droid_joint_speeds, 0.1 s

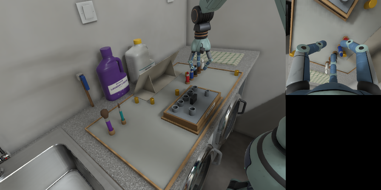R joints 33 20 102 5 53 -35, 396 -259 121, -1 1 -100, 100 -3 -1, 43, tips 0 -29 146, 25 15 147, -26 15 147. Torso joints 296. Base. Camera 96 469 475, 61 -58 -55, -75 -65 -15

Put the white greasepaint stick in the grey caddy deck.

[0.26, 0.46, -0.74, 0.02, 0.30, -0.17, 0.70, 0.000, 0.000, 0.000, 0.000, 0.000, 0.000, 0.000, 0.000, 0.000, 0.000, 0.000, 0.000, 0.00]
